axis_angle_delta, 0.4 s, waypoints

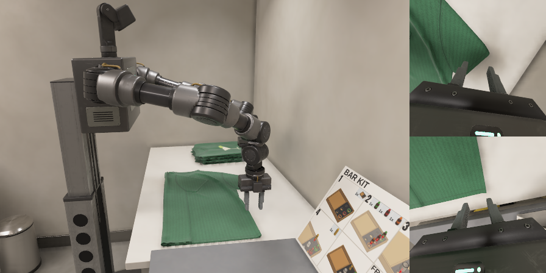R 579 -305 928, 0 0 -100, 100 2 0, 40. L 682 194 926, 0 0 -100, 100 1 0, 44. Base. Camera 315 -1234 1470, 9 96 -27, 100 -10 -2

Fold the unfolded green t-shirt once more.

right position: 0.0 0.0 -9.9
left position: 0.1 0.0 -10.0
base: 0.0 0.0 0.0
